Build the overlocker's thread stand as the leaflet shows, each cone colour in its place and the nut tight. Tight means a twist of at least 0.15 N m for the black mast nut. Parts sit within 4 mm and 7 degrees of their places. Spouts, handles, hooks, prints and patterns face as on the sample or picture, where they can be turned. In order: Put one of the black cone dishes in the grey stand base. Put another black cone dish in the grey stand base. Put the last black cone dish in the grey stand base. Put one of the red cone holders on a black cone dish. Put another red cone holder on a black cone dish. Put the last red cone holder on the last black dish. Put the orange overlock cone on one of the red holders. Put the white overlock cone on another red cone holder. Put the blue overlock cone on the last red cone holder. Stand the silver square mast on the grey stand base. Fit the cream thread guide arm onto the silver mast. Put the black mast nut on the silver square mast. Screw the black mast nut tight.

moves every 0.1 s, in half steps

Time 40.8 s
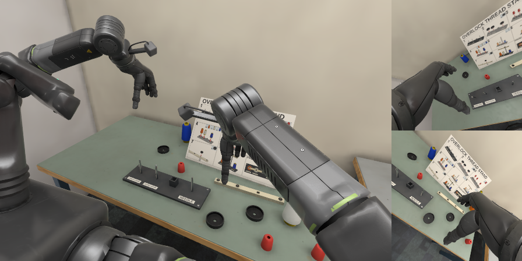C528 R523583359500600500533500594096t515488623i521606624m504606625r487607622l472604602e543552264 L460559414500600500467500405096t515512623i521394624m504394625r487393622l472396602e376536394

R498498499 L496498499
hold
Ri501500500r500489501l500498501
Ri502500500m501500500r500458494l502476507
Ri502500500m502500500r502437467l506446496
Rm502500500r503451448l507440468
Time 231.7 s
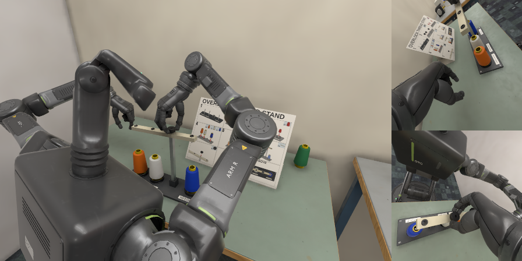C528 R481582408500600499410499457023t515528625i524565626m506566625r490540566l479539559e535562360 L424606457500600500402500518017t515475624i515430626m506457574r491460566l479461559e343578419

R501498496503502499500t501515496i499494498m500495498r500500497l501500498
R499498496503534499500t501517494i499491497m500492497
R500498494501574498500m500492497r500500497l501501497
R502498494500598500500t502517495i499490498m500490497r500500497e566478433
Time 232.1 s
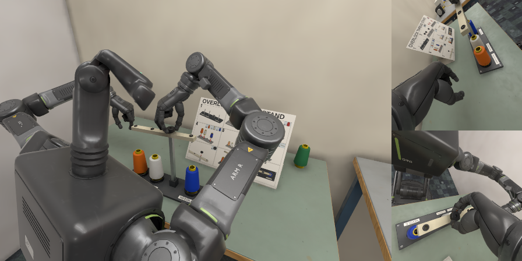C528 R481582408501600500402501479020t513530624i524564625m506566625r490540563l479539557e541562355 L424607458501600500402501518017t515475624i515430626m506457574r491460566l479461559e343578419

R500496494500604500500t504517495r500500497l500500498
R497498495500608500500r500500497l500500498e546448418
R497498495500608500500
R499498496502606501500i498492497m499492497r500501497l500501498
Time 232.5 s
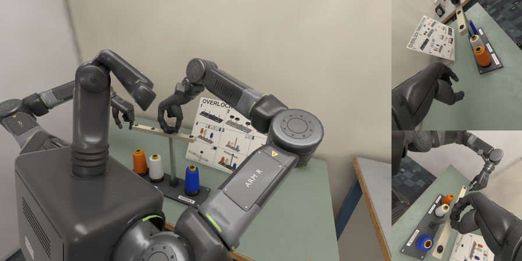C528 R481582407501600499414502551020t514529624i525563626m507565625r490540560l479540554e550552340 L424606457500600500402500518017t515475624i515430626m506457574r491460566l479461559e343578419

R499498496502604501500e480406432
R497498497500604500500
R497496497501606498500t505518495r500501498l500501498
R499498497501606498500e416412479
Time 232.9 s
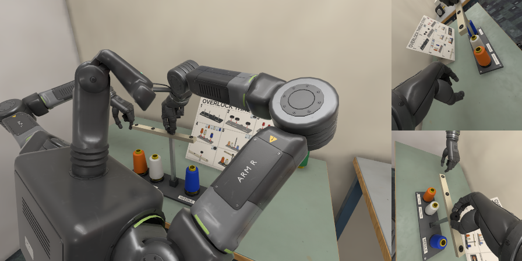C528 R481582407500600499470501595020t514529624i524564625m506565625r490541557l478541552e543532328 L424606457500600500402500518017t515475624i515430626m506457574r491460566l479461559e343578419

R501498498500608500500e429448512
R500498500500608500500r499502499e444486549
R500498500500604500500t503515496i498492498m500493498r500501500e448504567
R498498499500572500500t501506498i499497499m500497499e458506551
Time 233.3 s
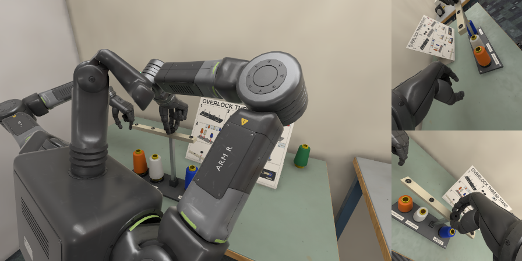C528 R481582408500600499543501590020t515530624i524564625m506565625r490543556l478541551e531526333 L424607457500600500402500518017t515475624i515430626m506457574r491460566l479461559e343578419

Rt500499500i500501500m500501500r500499500
R499496496498506499500m500501500r500499500
R499496496498496499500t501499500i500502500m500502500
R501498496500466500500t500499500i500502500m500502500
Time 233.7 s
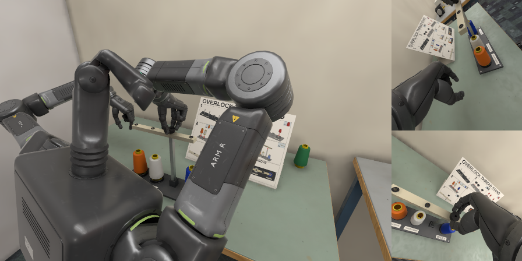C528 R481582408500600498554502584024t515527625i524566625m506567625r490541556l478541551e528526336 L424606457500600500402500518017t515475624i515430626m506457574r491460566l479461559e343578419

R501500498500426500500t500495500i500504500m500504500r500500501l500500501
R504498499499402502500t500494500i500505500m500506500r500499502l500499501
R504498499501396503500t500496500m500503500r500499506l501498505e583578498
R503498499501394503500r500499504l500499504
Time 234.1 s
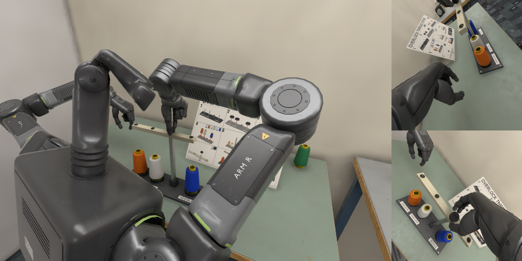C528 R481582408500600498497502600035t515522625i524571625m506572625r490540559l478540553e544538335 L424606457500600500402500518017t515475624i515430626m506457574r491460566l479461559e343578419

R501498498502394501500r500500503
R503498499502394501500r500500502l500500502
R503498499502394501500e516580541
R501498498502396501500r500500502
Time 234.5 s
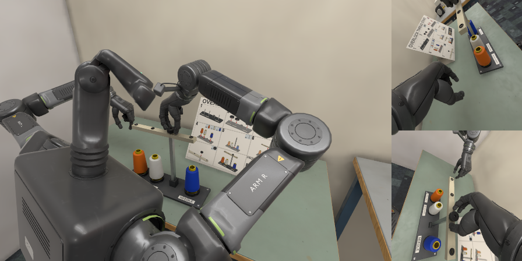C528 R481582408500600499430501571035t515522625i524572625m506572625r490540563l478540557e552556340 L424606458500600500402500518017t515475624i515430626m506457574r491460566l479461559e343577419

R499498496502396501500r500500502l500500502
R499500496500394500500r500500502
R501498498500394500500r500500502
R501498498500392500500l501499501e429514569
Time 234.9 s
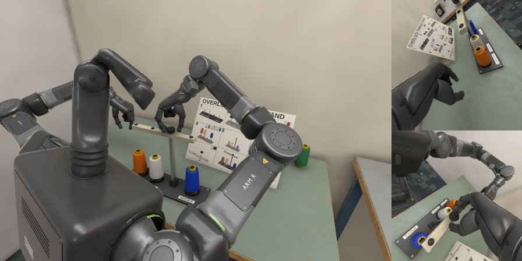C528 R481582408500600499400500506035t515522625i524572625m506572625r490540565l478540559e545567354 L424606458500600500402500518017t515475624i515430626m506457574r491460566l479461559e343577419

R499500496502396501500t500503500i500498500m500498500e428480552
R499498496502428501500t500506500i500495500m500495500e446464531
Ri500495500
Rt500505500i500495500m500495500e494488500
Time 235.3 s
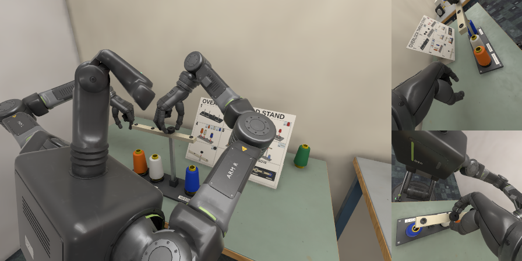C528 R481582408499600500410499456026t515527625i524567625m506568625r490540566l479539559e535563360 L424606458501600500402501518017t515475624i515430626m506457574r491460566l479461559e343577419

Rt500505500i500495500m500495500
Rt500505500i500497500m500495500
Rt500505498i499497499m500498499
Rt501512496i499495498m500496498r500500498l500501498
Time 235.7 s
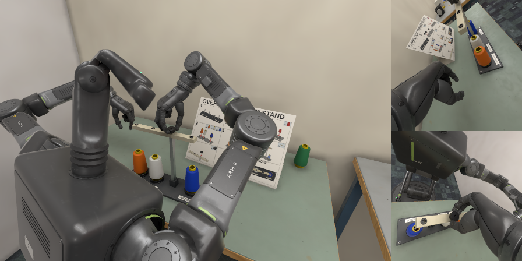C528 R481582408500600500410500457022t515528625i524565626m506565626r491540566l479539559e535562360 L424606457500600500402500518017t515475624i515430626m506457574r491460566l479461559e343578419

R501500498500514500500t502518494i498492497m500493496r500500497l501500497
R501498496500550500500m500493497l501500497
R501498496500582500500i499491498m500492497r500500497l501500498e560486446
R502498494500598500500r500500497l500500498
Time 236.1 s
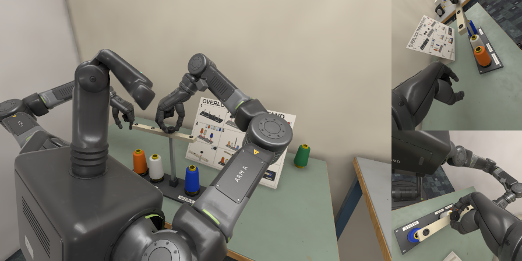C528 R481582408500600500400500494020t514530624i524564625m506565625r491540562l479539556e542562354 L424606457501600500402500518017t515475624i515430626m506457574r491460566l479461559e343577419

R501498496500602500500l500500498
R499498496500600500500r499500497l500500498e541454427 Le500502500
R499498497500600500500
R499498496502600501500r500501497l500501498e505420428
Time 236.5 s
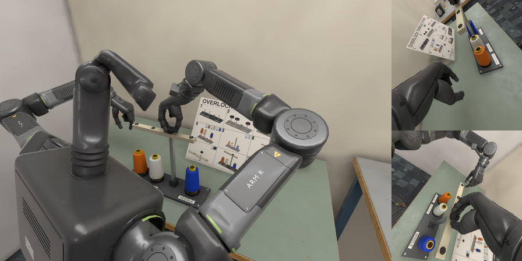C528 R481582408500600499421501561020t514530624i525564625m506565625r490540559l479539553e551552339 L424606457500600500402500518017t515475624i515430626m506457574r491460566l479461559e343577419

R499498496502600501500
R500498494500600500500
R499498496500586500500t502510498i499495499m500495499e448412460
R499498497500548500500t500502500i500499500m500499500r500500501
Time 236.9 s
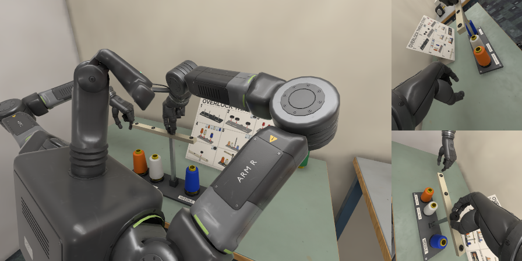C528 R481582407500600500471500596021t514529624i525564626m507565625r491541557l479540552e545534328 L424606457500600500402500518017t515475624i515430626m506457574r491460566l479461559e343577419

Rt500499500i500501500m500501500l500500501
R503500499t500499500i500502500m500501500
R503500497500484500500t501499500i500503500m500502500
R501498496500448500500t501498500i500503500m500503500
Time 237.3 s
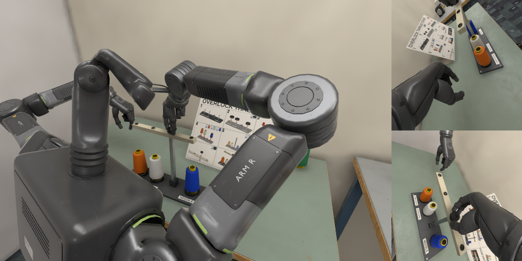C528 R481583407500600499466501594025t514527625i525567626m507567625r491541558l479540553e544533328 L424606457500600500402500518017t515475624i515430626m506457574r491460566l479461559e343578419

R499498497500418500500t501495500i500506500m500506500r500500502l500500502e546582540
R500498500499404502500i499505500r500499504
R500498500502400501500i499503500m500502500r500499504
R498498499502400501500r499500504l500500502e496576570
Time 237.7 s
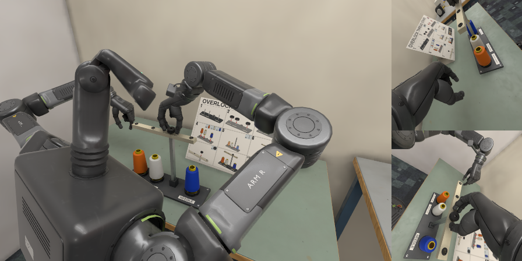C528 R481583408500600500415500552035t515523624i524572626m507572625r491540562l478540555e551551338 L424606458500600500402500518017t515475624i515430626m506457574r491460566l479461559e343577419

R499498497502400501500r499501503
R499498497500400500500r500500502l500500502e457544572
R501498498500400500500r500500502l500500502
R501498498500402500500
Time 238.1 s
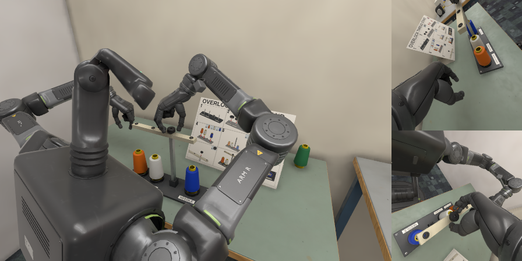C528 R481582408500600500401499485035t515522624i524572626m507572625r490540565l478540558e544561352 L424606457500600500402500518017t515475624i515430626m506457574r491460566l479461559e343577418

R499500496500414500500t500505500i500494500m500495500l501499502e434502552
R499498496501452498500
Rt500505500i500494500m500495500e484480503
Rt500505500i500494500m500495500
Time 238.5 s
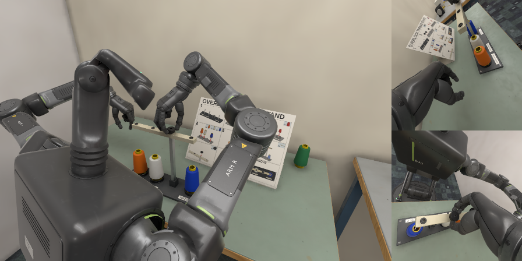C528 R481582408500600500410500456024t515527625i524566626m507566625r490540566l479539559e535560359 L424606457500600500402500518017t515475624i515430626m506457574r491460566l479461559e343577419

Rt501500500i500494500m500495500
R501500498500500500500t501502499i500497499m500499499
Rt501510497i499496498m500497498r500500499l500500499
Rt501518495i499494497m499495497r500500497l500500497
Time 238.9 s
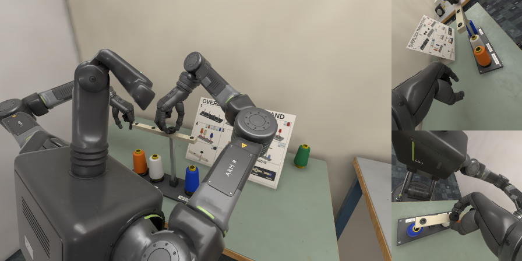C528 R481583408500600499410500456022t515527624i524564625m507564625r490540566l479539559e535560359 L424606458500600500402500518017t515475624i515430626m506457574r491460566l479461559e343577419

Rt501519495i498492498m499493498
R499498496502504501500i498491498r500500497l501501497
R499498497502536501500r500500497
R501498498500574500500t502516495i499490497m500493497r500500497l501501498e552484452
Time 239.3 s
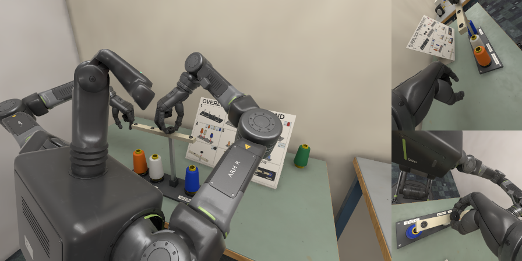C528 R481583408500600500404500472020t513529624i524564626m506564625r490540562l479540555e538560357 L424606458501600500402501518017t515475624i515430626m506457574r491460566l479461559e343577419

R503498497500596500500r500500497l500500498
R501498496500598500500
R499498497500600500500r500501497l500500498e536450428
R498498499501602498500
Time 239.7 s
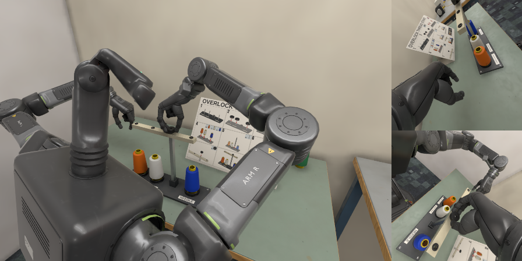C528 R481583408501600499409501540020t513529624i525563625m506564625r490540558l479540552e548553343 L424607457500600500402500518017t515475624i515430626m506457574r491460566l479461559e343577419

R499498497503602499500e500416424
R499498496502600501500t504517495r500501499l500501499
R499496496502600501500e450396435
R501498498500596500500t503513496i498493498m500495498
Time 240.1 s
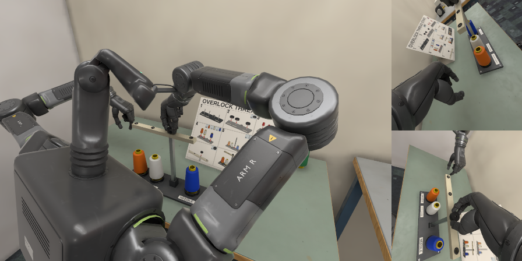C528 R481583408501600500456501590020t513529624i525563625m506564625r490541557l478541551e545534328 L424606457500600500402500518017t515475624i515430626m506457574r491460566l479461559e343577419

R501498498500564500500t501505499i499497499m500498499
Rt500499500i500501500m500501500r500499500l500499501
Rt500499500m500501500e504506506
R501498498500496500500t501499500i500502500m500502500
